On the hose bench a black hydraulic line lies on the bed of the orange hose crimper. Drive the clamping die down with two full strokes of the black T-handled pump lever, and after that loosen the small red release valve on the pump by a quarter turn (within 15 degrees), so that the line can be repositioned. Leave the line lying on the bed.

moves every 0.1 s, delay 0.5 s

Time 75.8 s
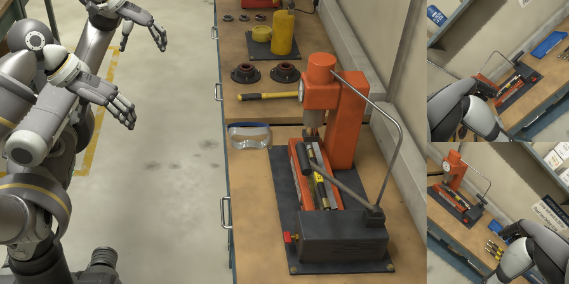C539 R447636442500600500600500502081t513490603i518589604m503590605r489590602l476588586e386643394 L456638519500600500400500497081t513510603i518411604m503411605r489410602l476412586e422644580

hold
L506503498t500497501i500503501m500504500r500504500l500503501
L516506493500500498500t500493501i500507501m500507500r500507500l500505503
L528511488500500497500t500490501i500510501m500510500r500510500l500507504
L537514485500500496500t500489500i500510500m500510500r500510500l500506503
L542516483500500496500t500490500i500510500m500511500r500511500l500506503
L543517483500500495500t500490500i500510500m500511500r500511500l500507502
L543518483500500495500t500498500i500500499m500501500r500506500l500507502e517506488
L542517483500500495500t500487499i500505500m500502500r500505500l500508500e516506487
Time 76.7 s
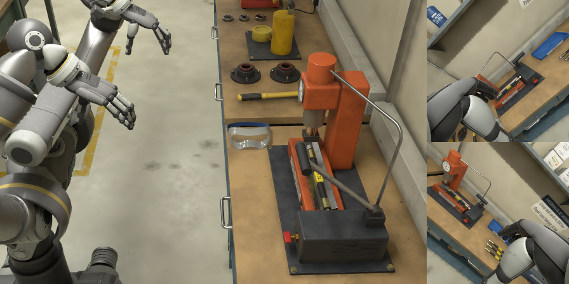C539 R447636442500600500600500502081t513490603i518589604m503590605r489590602l476588586e386643394 L462641516503600500400503497073t513503605i518419606m503418605r490417602l476417588e425645578

L542517483500500495500t500499500i500502500m500502500r500501500l500498499e517507486
L543518483500500495500t500497500i500505500m500505500r500503500l500500499
L543518484500500495500t500499500i500501500m500501500l500502499
L542518485500500495500t501482497i500509499m500503499l500504500
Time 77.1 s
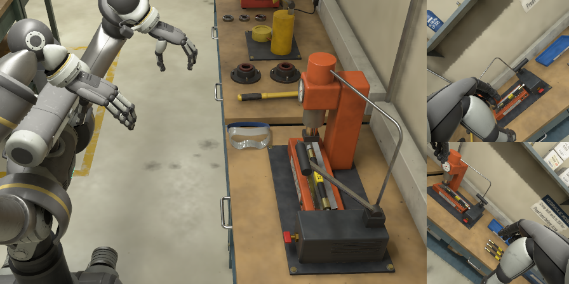C539 R447636442500600500600500502081t513490603i518589604m503590605r489590602l476588586e386643394 L481648509509600500400509497051t513492605i518429605m503429605r490430602l477428592e434648573

L542519485500500495500t500499500i500502500m500502500l499500500
L542519485500500495500m500502500l499500500
L542520485500500495500l500501500
L542520485500500495500t500504500
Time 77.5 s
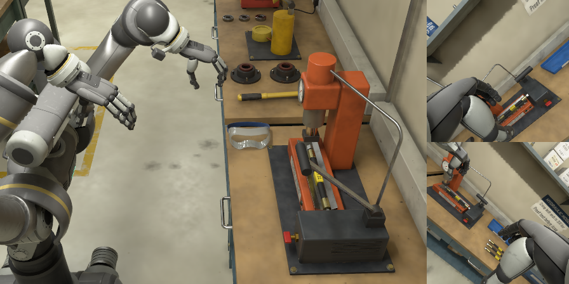C539 R447636442500600500600500502081t513490603i518589604m503590605r489590602l476588586e386643394 L500656501516599500401516497043t513488605i518433605m503432605r490433602l477430592e442652566

L542520486500500495500i500499500
L542521487500500495500
L542523489500500495500
L542524490500500495500
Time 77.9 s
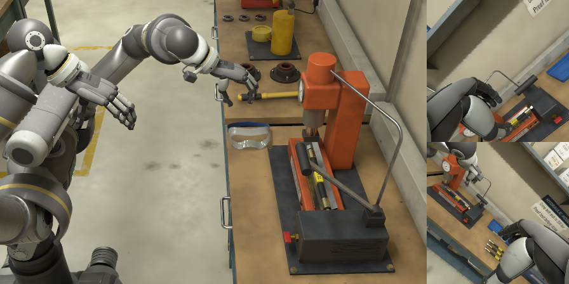C539 R447636442500600500600500502081t513490603i518589604m503590605r489590602l476588586e386643394 L519664495523597501403523497039t513486604i518435605m503434605r490434602l477432592e449657558

L536522493500500496500
L526518496500500497500
L515511499500500497500
L505504500
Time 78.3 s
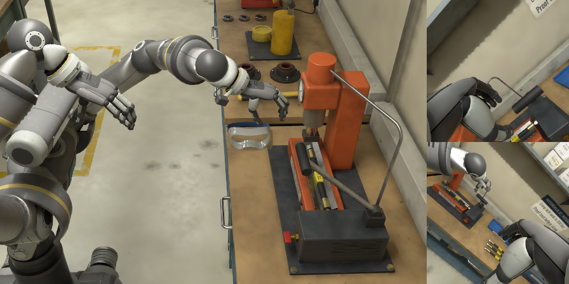C539 R447636442500600500600500502081t513490603i518589604m503590605r489590602l476588586e386643394 L538673489529596501404529497041t513487604i518434605m503434605r490434602l477432592e456664547

hold
hold
L501503500
L506519501
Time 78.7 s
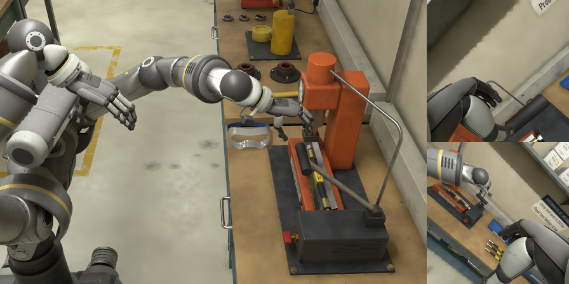C539 R447636442500600500600500502081t513490603i518589604m503590605r489590602l476588586e386643394 L551681487534594501406534498041t513487604i518434605m503434605r490434602l477432592e460670541

L510535501t500498500i500502500m500502500r500502500l500501500
L513541501t500496500m500501500
L513538501t501487498i500506499m500503499r500506500l500505500
L511530500t500498500i500502500m500502500r500503500l500502500
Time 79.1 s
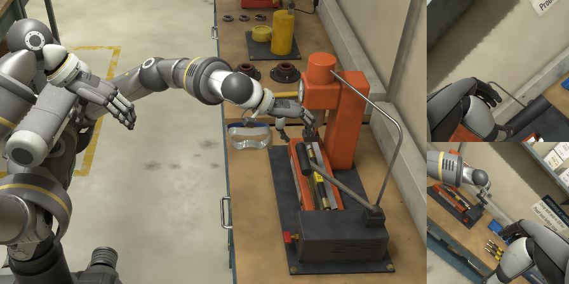C539 R447636442500600500600500502081t513490603i518589604m503590605r489590602l476588586e386643394 L551682486534594501406534498041t513487604i518434605m503434605r490434602l477432592e460671541

L508522500t500498500i500504500m500504500r500505500l500505500
L505513500t499499501i500503501m500504501r500505500l500505500
L502507500i500504500m500504500r500505500
L500503500t500497500i500505500m500505500r500505500l500505500
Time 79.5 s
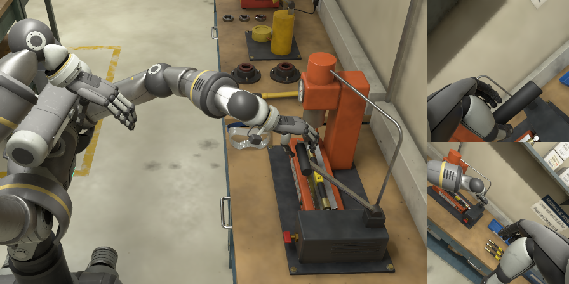C539 R447636442500600500600500502081t513490603i518589604m503590605r489590602l476588586e386643394 L556698487534594501406534498033t513482604i518437605m504435605r490436602l477434592e464678543

Lt500496500i500505500m500505500r500505500l500505500
L499501500t500496500i500505500m500505500r500505500l500505500
L497504500i500505500m500505500r500505500l500505500
L490512500t500496500i500505500m500505500r500505500l500505500
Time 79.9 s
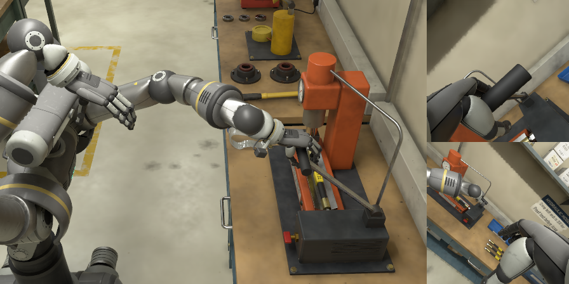C539 R447636442500600500600500502081t513490603i518589604m503590605r489590602l476588586e386643394 L558704487534594501406534498026t513479604i518441605m504440605r490443602l477440592e465682542

L483521500t500496500i500505500m500505500r500505500l500505500
L477533499t500496500i500501500m500505500r500505500l500505500
L474543499t500496500i500499500m500505500r500506500l500505500
L475549499t500496500m500505500l500505500
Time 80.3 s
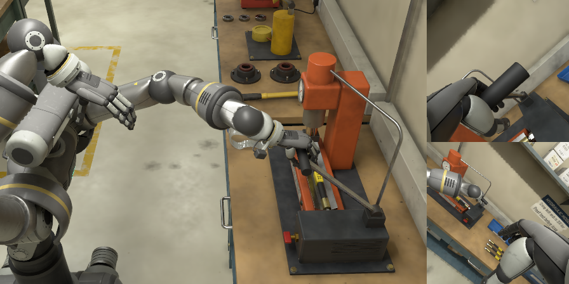C539 R447636442500600500600500502081t513490603i518589604m503590605r489590602l476588586e386643394 L557706487534594501406534498014t513475604i518448605m504447605r490450602l477447592e465682543

L478550499t500495500m500505500r500501500
L483550499t500495500m500504500
L487550500t500495500
L491545500t501490495i500508497m500502498r500502499l500502500
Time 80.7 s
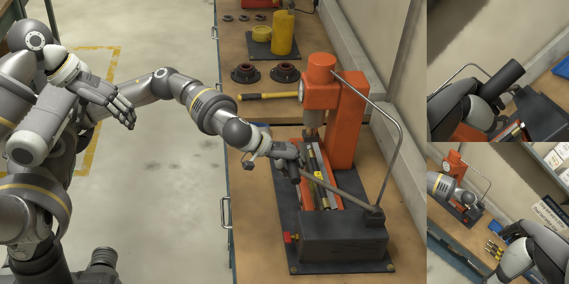C539 R447636442500600500600500502081t513490603i518589604m503590605r489590602l476588586e386643394 L548719487535594501406535497007t513470604i518449606m504453605r490455603l477453592e465684551

L495538500t503478488i499515494m500506496r501504498
L498527500t505470479i499519491m501509494r501505498l500501500
L499518500t503480488i499513494m501506497r500503499
L500510500t501491495i500509497m500502499r499500500
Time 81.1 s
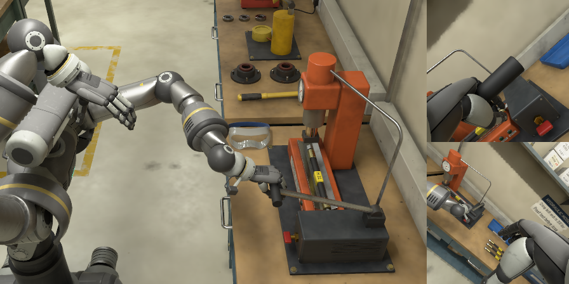C539 R447636442500600500600500502081t513490603i518589604m503590605r489590602l476588586e386643394 L540739486535594501406535498000t513465605i518449606m504458606r489456603l477456592e467692556

Lt499500499i501504499m498500500r500499501
L501509500t499508502i500500501m499498501r500499501
L501508500500500501500t499507502
hold
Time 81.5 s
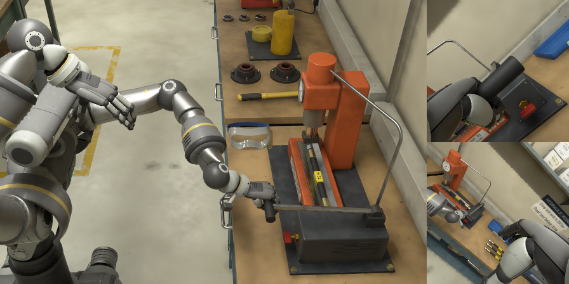C539 R447636442500600500600500502081t513490603i518589604m503590605r489590602l476588586e386643394 L539750486535594501406535498000t514456600i517452605m505460603r490460601l477457592e468698556

Li500501499
L501506500t500490496i500508497m500503499r500502499
L502493500t502477487i499515493m500506497r501504498
L504477500t503472482i499517492m501508495r501504498e497484499
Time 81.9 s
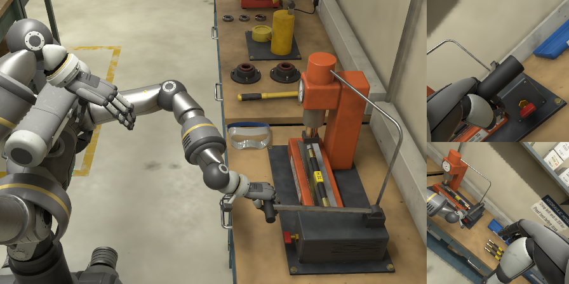C539 R447636442500600500600500502081t513490603i518589604m503590605r489590602l476588586e386643394 L539750487534594501406534498000t514461601i518451606m504459604r490458602l477457592e468698556

L508460500t502482489i499512494m501505497r500502499
L511451500t500493496i501508497m499502499r500499500
L515450500t498501499i502503499m498500500r500498501
L519449500t498510503i501499501m499498502r500498501
L522450500m500498501r499498501
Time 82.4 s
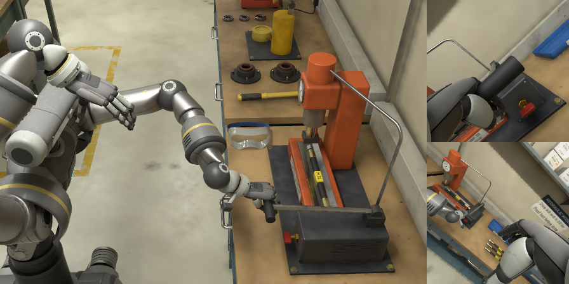C539 R447636442500600500600500502081t513490603i518589604m503590605r489590602l476588586e386643394 L539747486534594501406534498000t513457600i517453605m503460604r490461601l477457592e467695556

L524453500
L524460500t498504501
L520469499t500489495i499508497m500503498r501502499
L513478499t502476487i498515493m500507496r501504499
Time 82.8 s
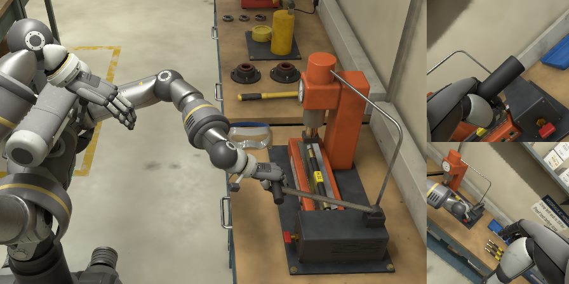C539 R447636442500600500600500502081t513490603i518589604m503590605r489590602l476588586e386643394 L545727487533594501406533498000t513458599i518452605m504460604r490460601l477457592e465685553

Lt503472482i498517491m501509495r501504498
L494505499t502484490i499511495m501506497r500502499l500499500
L484522500t501495497i499505498m501502499r500499500
L476535499t501503502r500499501l500501500
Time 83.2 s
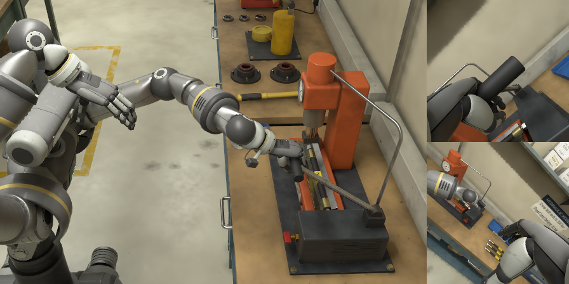C539 R447636442500600500600500502081t513490603i518589604m503590605r489590602l476588586e386643394 L555709487533595501405533497000t512465602i519450606m504458605r489458602l477457592e465682544

L474543499t503493496i499507497m501503498r500501500l500501500
L475548499t503489494i499509496m501504498
L478551499t504488493i498510495r500502499
L483551498m500505497
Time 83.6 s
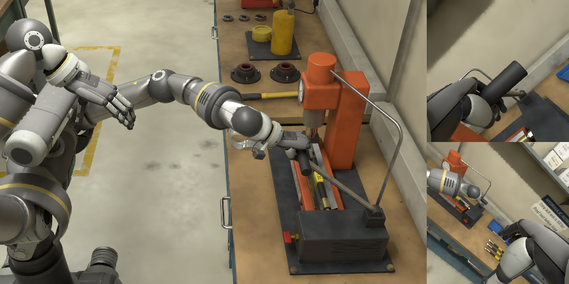C539 R447636442500600500600500502081t513490603i518589604m503590605r489590602l476588586e386643394 L554710487534594501406534498000t512449594i518459602m503462603r490461600l477457592e465682546

L487550498t503489493
L490545499i498510495
L494537499t505489493l500501500
L497527499
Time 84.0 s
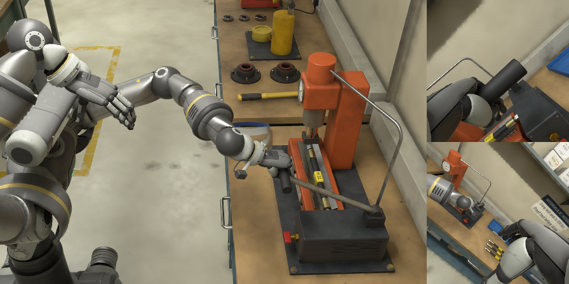C539 R447636442500600500600500502081t513490603i518589604m503590605r489590602l476588586e386643394 L545726487534594501406534497000t513448595i520459602m504462603r490462601l477457592e466687554

L499518499i499510495
L500511499
Lt504495498i500507497m501502500
Lt503503503i501502499m501500501r500499501
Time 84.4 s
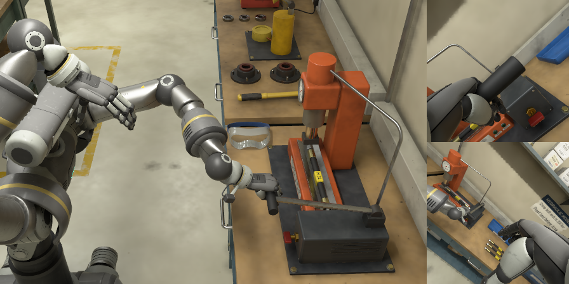C539 R447636442500600500600500502081t513490603i518589604m503590605r489590602l476588586e386643394 L539746487534594501406534497000t511446595i518459602m503463602r490462600l477458592e467695555

Lt501510506i501498500m501499501r500498501
L500506499t501506504i500500499r500499501
L501494499t500512505i500498500m500495501r500495501l498496500
L503479500t500516507i499498502m500494502l499496500
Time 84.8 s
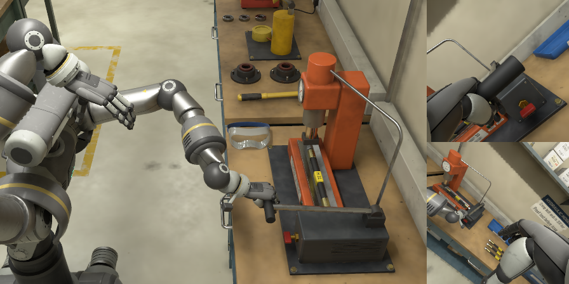C539 R447636442500600500600500502081t513490603i518589604m503590605r489590602l476588586e386643393 L539750487534594500406534497000t510446595i517459602m503463602r490462600l477458592e468697555

L507462500t499524508i500493503m500489502r499491500l500492500
L510454499t500528508i500489503m500485502r500490500l500490500
L513453499t500528508i500483503m500482503r500488500l500489500
L515455499t500531508i499476502m500486502r500487500l500488500
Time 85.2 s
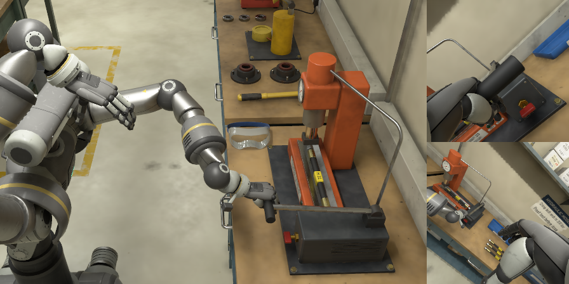C539 R447636442500600500600500502081t513490603i518589604m503590605r489590602l476588586e386643393 L539750487534594501406534497000t513447597i519458602m504462603r490460602l477458592e468696555

L518457500t500531506i498474500m500487501r500488500l500489500
L520459500t500519501i499487499m500487500r500489500l500487500
L522463500t500512500i500496500m500488500r500490500l501491500
L523467500l501494500
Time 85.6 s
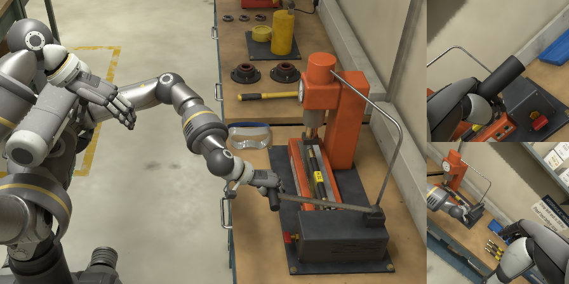C539 R447636442500600500600500502081t513490603i518589604m503590605r489590602l476588586e386643394 L542733487533594501406533497000t512452597i519456603m503455603r489450602l477448592e466688554

L519471500i500502500l500497500
L514473500i500502500
L503469500
L492465500
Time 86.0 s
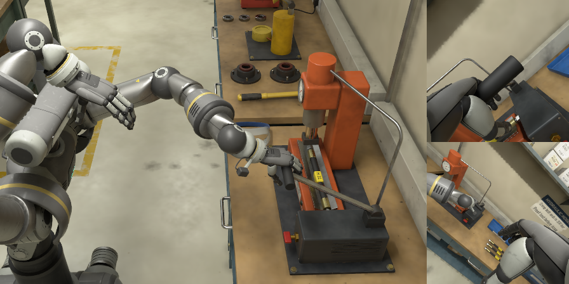C539 R447636442500600500600500502081t513490603i518589604m503590605r489590602l476588586e386643394 L550715487533594501406533497042t512487605i518428605m503436605r489435602l476432592e465682549

L483466500500499497500
L477472499501498495500i500499500
L467487497501497492500
L459504495501497490500t500498500i500502500m500501500r500502500
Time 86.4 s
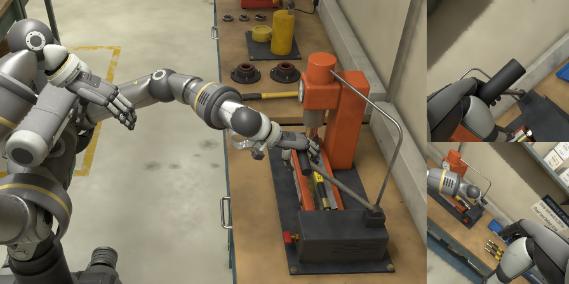C539 R447636442500600500600500502081t513490603i518589604m503590605r489590602l476588586e386643394 L557703487533594501406533498048t512491604i518430605m503431605r489430602l477428592e464679542

L463523495502497489500t500495500i500505500m500505500r500505500l500504500
L472538494502496489500i500505500l500507500
L481548493502496489500t500495500i500505500m500505500r500505500l500508499
L488550493502496489500t500496500i500505500m500504500r500505500l500502499
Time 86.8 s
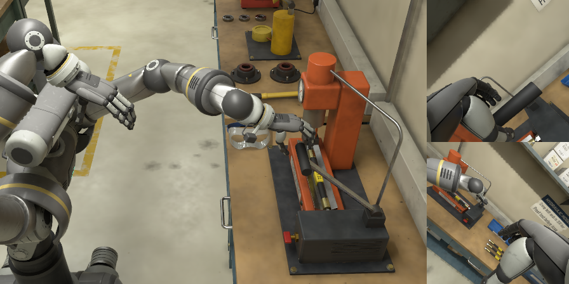C539 R447636442500600500600500502081t513490603i518589604m503590605r489590602l476588586e386643394 L546690486541591503409541495048t512491604i518430605m503431605r489430602l477428592e460671548

L492550493502496489500t500496500i500504500m500504500r500505500l500503500
L495550494502496489500i500501500m500501500
L499551494502496489500t501485497i500507499m500503499l500502500
L502552495502496489500t500499500i500501500m500501500
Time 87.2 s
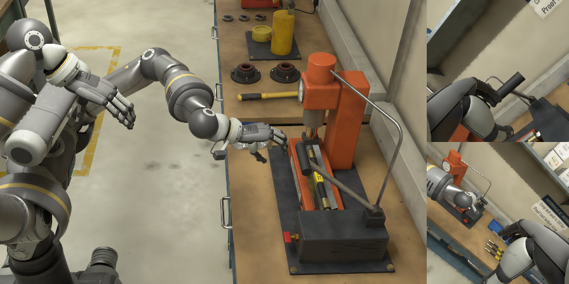C539 R447636442500600500600500502081t513490603i518589604m503590605r489590602l476588586e386643394 L534704484556583508418556492038t512486604i518436605m503436605r489435602l477435592e460672553

L504551495502496489500t501490498i500506499m500503500
L505551495502496488500t500506501i500497501m500500501
L507551496502496488500e504534466
L509551496502497489500e499531461
